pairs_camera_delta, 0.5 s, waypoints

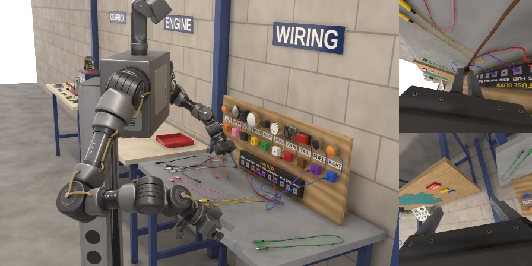R 99 297 1281, 80 53 27, -14 -27 95, 110. L 167 152 2153, 45 83 -34, 70 -10 71, 11. Base. Camera 865, 3 -96 -27

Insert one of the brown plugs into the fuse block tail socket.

R: position x=+0 y=+0 z=+0 rotation rx=+0.4 ry=+0.0 rz=+0.2 | L: position x=+73 y=-18 z=-70 rotation rx=+0.0 ry=-21.3 rz=-6.6 grip=-11 | base forward=+0 left=+0 turn_left=+0.0
